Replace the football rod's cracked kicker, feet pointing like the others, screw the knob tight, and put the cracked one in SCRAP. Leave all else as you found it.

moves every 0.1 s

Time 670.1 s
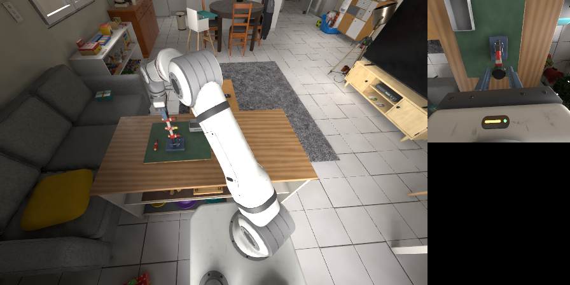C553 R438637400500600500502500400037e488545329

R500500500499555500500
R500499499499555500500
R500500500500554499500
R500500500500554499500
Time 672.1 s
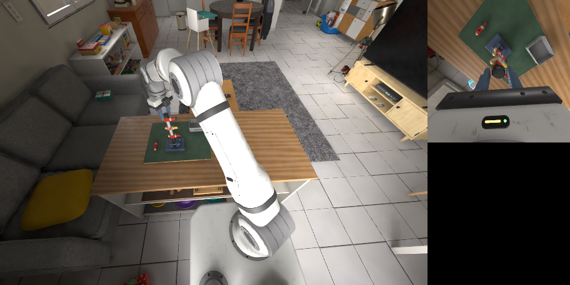C553 R438637400500600500556500583037e488545329

R500500499500503500500
R500500499500487500500
R500500500500470500500
R500500500500455500500
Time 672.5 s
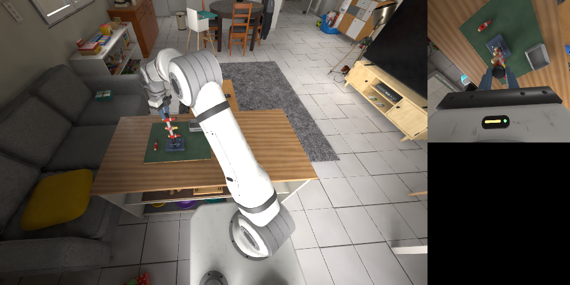C553 R438637400500600500540500592028e488545329

R500500500500447500500
R500500500501445500500
R500500500501445500500
R500500500501445500500
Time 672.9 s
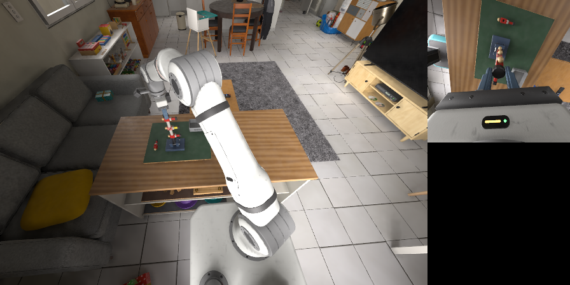C553 R438637400500600500452500588028e488545329

R500500499501445500500
R500500499501444501500
R500500499501444501500
R500500500500445501500
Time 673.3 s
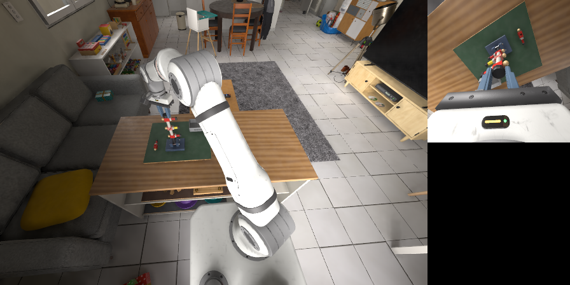C553 R438637400500600500403500524028e488545329

R500500500500445501500
R501500499500445501500
R501500499500445501500
R501500499500445501500
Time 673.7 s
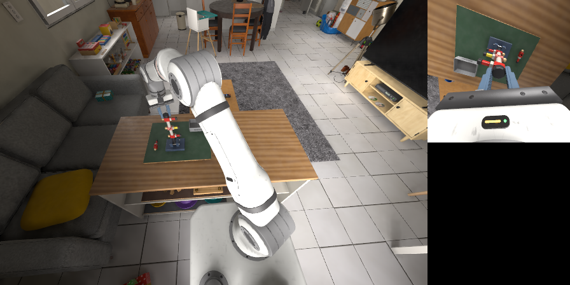C553 R438636400501600500416500446028e488545329

R501500499500445501500
R501500499500445501500
R501500499500445501500
R501500500500445500500
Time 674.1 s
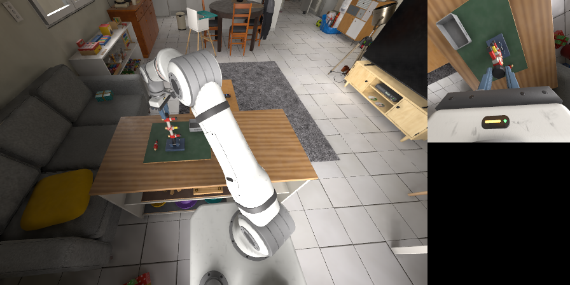C553 R438636400500600500483500402028e488545329

R501500500500445500500
R501500500500444500500
R501500500500444500500
R501500500500445500500
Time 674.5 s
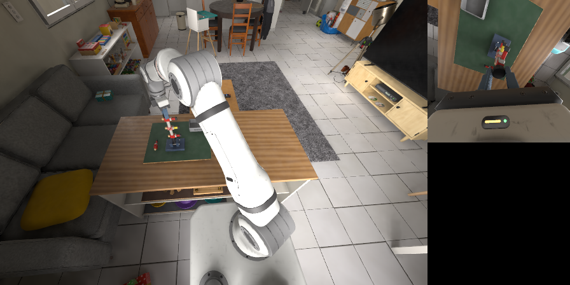C553 R438636400500600500561500421028e488545329

R501500500500445500500
R501500500500445501500
R501500500500445501500
R501500500500445501500
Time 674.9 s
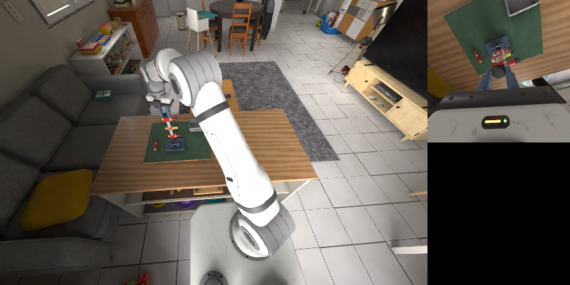C553 R438636400500600500600500490028e488545329

R501500500500451501500
R501500500500462501500
R500500500500475501500
hold
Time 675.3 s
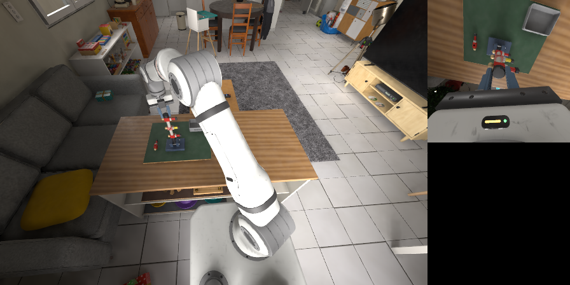C553 R438636400501600500592499539028e488545329

hold
R500500500500500501500
hold
R500500500500500501510
R500500500500500501509
hold
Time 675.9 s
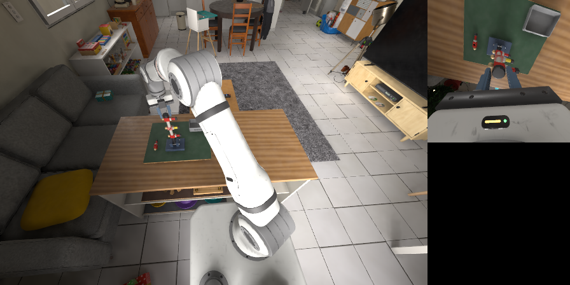C553 R438636400500600500592500539034e488545329

hold
R500499500500506500500
R500500500500517500500
R500500500500531500500
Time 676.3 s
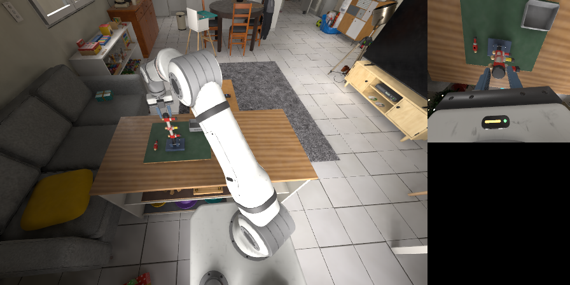C553 R438636400500600500596500528037e488545329

R500500500500544500500
R500499500500552500500
R500500499500554500500
R500500499499554500500
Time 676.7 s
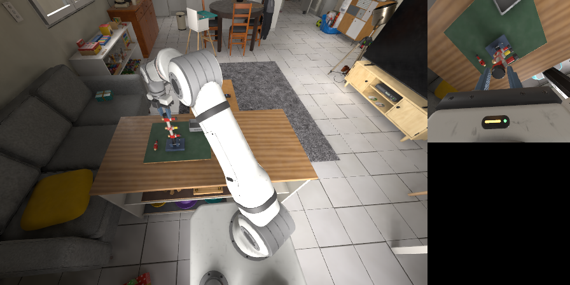C553 R438637400500600500586500449037e488545329

R500500500499555500500
R501500501500555500500
R501500500500554499500
R500499499500554500500
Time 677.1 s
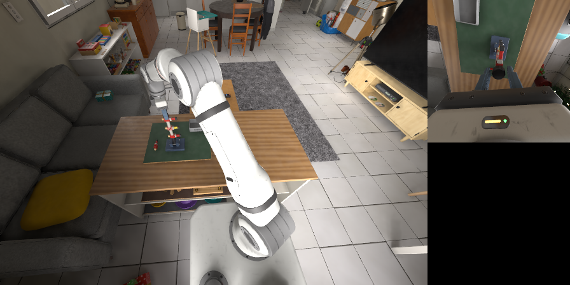C553 R438637400500600500522500402037e488545329

R499500500500555500500
R500500500499555500500
R500500500499555500500
R500499500500555500500
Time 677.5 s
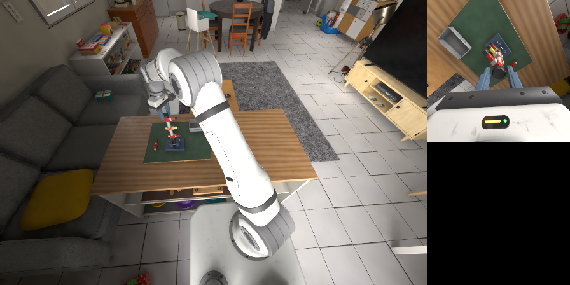C553 R438637400500600500452500412037e488545329

R500499500500554500500
R500500499500554500500
R501500500499555500500
R500500500499555500500
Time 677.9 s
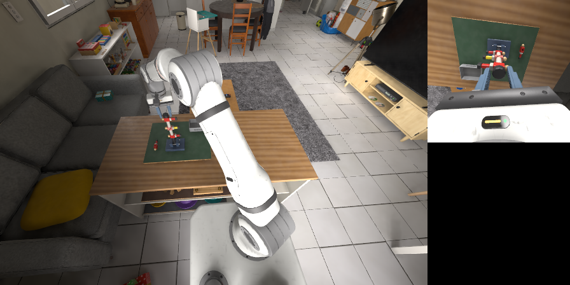C553 R438636400500600500403500475037e488545329

R500500500500555500500
R500500499500555500500
R500499499500554500500
R500499500500554500500
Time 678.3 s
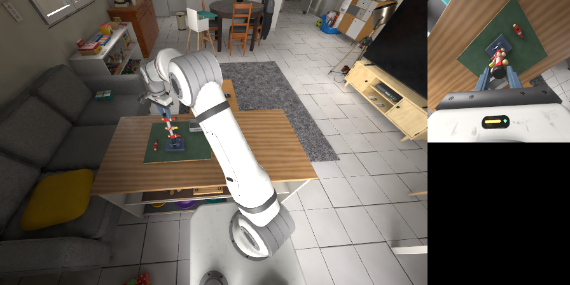C553 R438636400500600500421500561037e488545329

R500500500500555500500
R500500500499555500500
R500500500499555500500
R500500500500555500500
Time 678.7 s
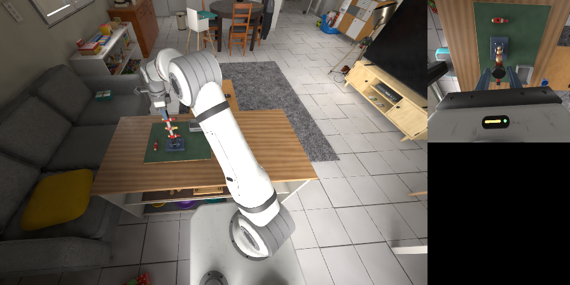C553 R438637400500600500491500600037e488545329

R500500500500554500500
R500499500500548500500
R501499500500538500500
R500500500500526500482
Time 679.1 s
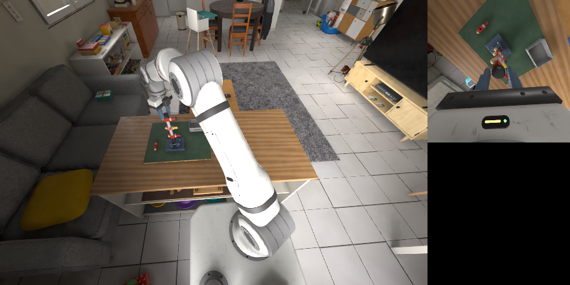C553 R438636400500600500553500585037e488545329

R500500500500516500500
R500500500500503500500
R500500500500486500500
R500500500500469500500
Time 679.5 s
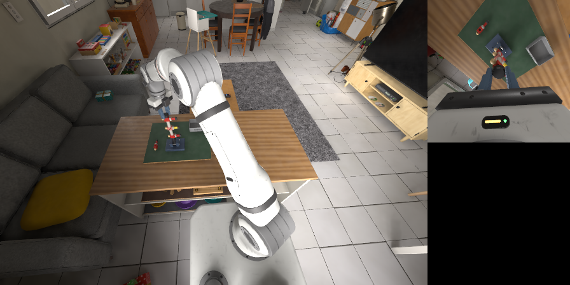C553 R438637400500600500548500588028e488545329

R500500500500455500500
R500500500500448500500
R500500500501445500500
R500500500501445500500
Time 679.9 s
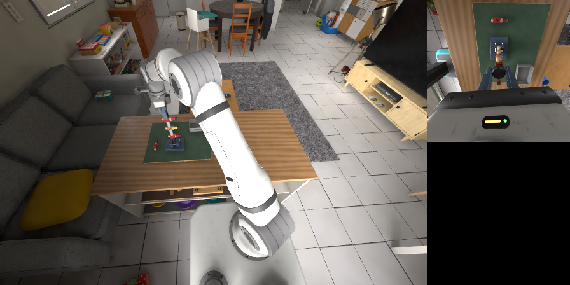C553 R438636400500600500473500596028e488545329

R500500500501445500500
R500500500501444500500
R500500500500444501500
R500500499500445501500
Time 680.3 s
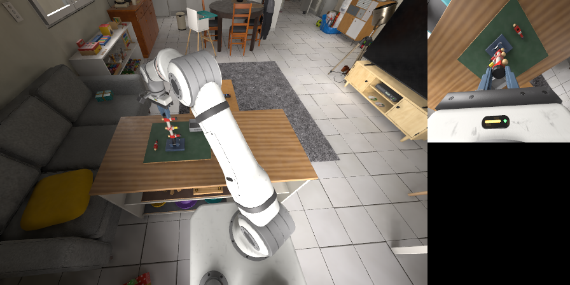C553 R438636400501600500411501545028e488545330

R500500499501445501500
R500500499500444501500
R501500499500444501500
R501500499500445501500
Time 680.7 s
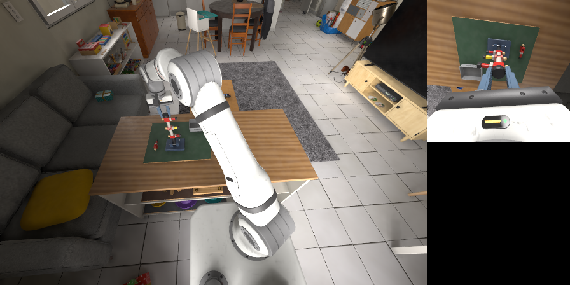C553 R438636400501600500406501465028e488545329

R501500499500445501500
R501500499500445501500
R501500499500445500500
R501500500500445500500
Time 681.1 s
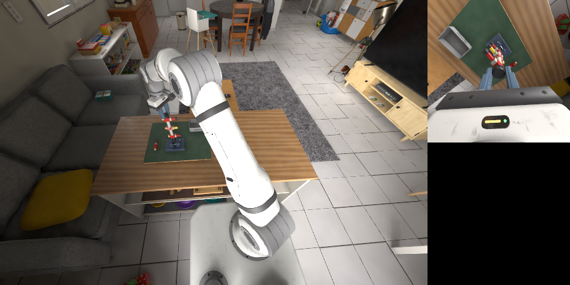C553 R438636400500600500462500407028e488545329

R501500500500444500500
R501500500500444500500
R501500500500445500500
R501500500500445500500
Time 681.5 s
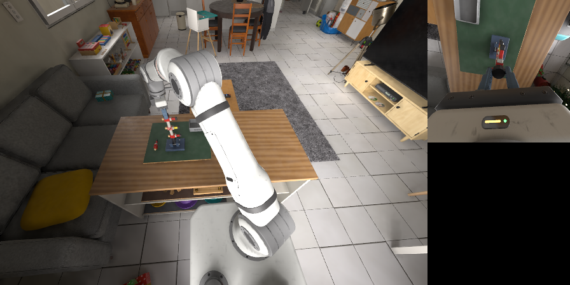C553 R438636400500600500543500409028e488545329

R501500500500445500500
R501500500500444500500
R501500500500444500500
R501500500500445501500
